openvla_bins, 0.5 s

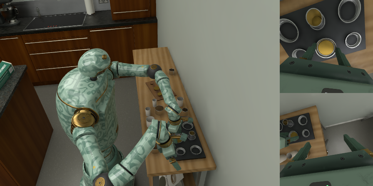R 163 291 982, 44 69 58, 8 61 -79, 110. L 222 259 1258, 21 81 55, -44 58 -69, 64. Base. Camera 1028, -6 -78 -62

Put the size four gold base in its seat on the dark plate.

128 128 128 128 128 128 255 124 100 128 126 127 123 148 128 128 128
